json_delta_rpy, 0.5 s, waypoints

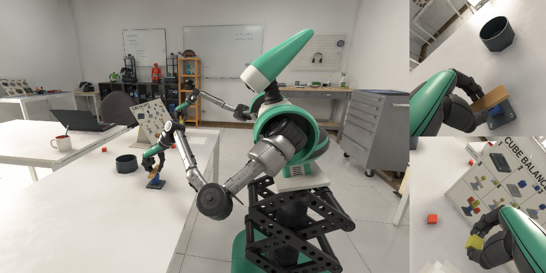R 621 -433 152, 0 0 -100, 97 24 0, 20, tips 15 28 124, 23 62 126, 6 63 125, -10 43 56, -22 42 51. L 582 111 78, 0 0 -100, -100 -3 0, 20, tips 17 -30 123, 23 -65 126, 7 -65 125, -10 -43 56, -22 -42 51. Base. Camera 234 856 497, 16 -93 -32, -98 -17 0

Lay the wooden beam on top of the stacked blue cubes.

{"right": {"position": {"x": -0.1, "y": -0.6, "z": 0.1}, "rotation": {"roll": 0.1, "pitch": -0.3, "yaw": 0.2}, "grip": 0.05, "thumb": {"thumb_x": 1.5, "thumb_y": 12.0, "thumb_z": -3.0}, "index": {"index_x": -0.9, "index_y": -6.2, "index_z": -1.7}, "middle": {"middle_x": 0.3, "middle_y": -4.9, "middle_z": -2.1}, "ring": {"ring_x": -0.1, "ring_y": -0.2, "ring_z": 0.1}, "little": {"little_x": 0.5, "little_y": -0.4, "little_z": 0.1}}, "left": {"position": {"x": 1.4, "y": -0.3, "z": -4.7}, "rotation": {"roll": -1.2, "pitch": -5.0, "yaw": -2.5}, "grip": 0.06, "thumb": {"thumb_x": 0.5, "thumb_y": -9.3, "thumb_z": -2.5}, "index": {"index_x": -0.6, "index_y": 5.3, "index_z": -1.6}, "middle": {"middle_x": -0.3, "middle_y": 3.8, "middle_z": -1.6}, "ring": {"ring_x": -0.3, "ring_y": 0.6, "ring_z": 0.2}, "little": {"little_x": 0.6, "little_y": 0.9, "little_z": 0.6}}, "base": {"forward": -0.4, "left": -0.2, "turn_left": 0.1}}
